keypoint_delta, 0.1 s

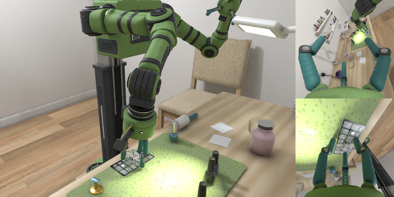R -37 402 564, -12 98 16, -98 -10 -14, 53. L 276 41 941, -42 16 -89, -87 20 45, 102. Camera 433, 0 38 93, 100 1 0

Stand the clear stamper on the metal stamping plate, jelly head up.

R500481500500500500500500500 L500500500
